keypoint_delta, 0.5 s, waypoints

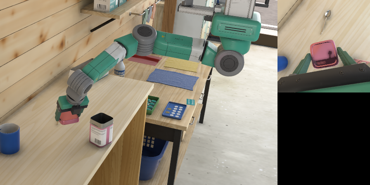R -213 817 1463, -25 87 43, 86 -1 52, 81. Base. Camera 919, 4 43 90, 100 -9 0

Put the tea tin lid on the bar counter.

R471574500514498521506500493 B500500500
